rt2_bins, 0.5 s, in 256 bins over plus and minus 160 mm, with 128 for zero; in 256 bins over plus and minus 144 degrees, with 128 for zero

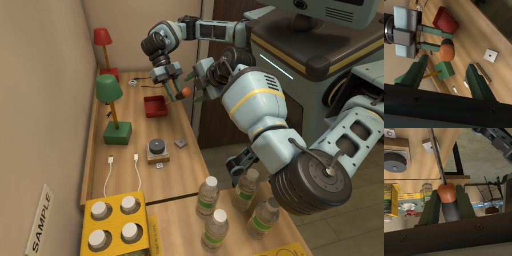R 446 -138 181, -25 66 -71, -93 -36 -1, 27. L 420 -55 259, 26 -66 -71, -25 66 -71, 65. Base. Camera 651 497 631, -30 -68 -67, -94 34 7

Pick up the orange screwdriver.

0 128 128 128 128 128 128 254 131 107 110 128 128 128 104 128 128 128
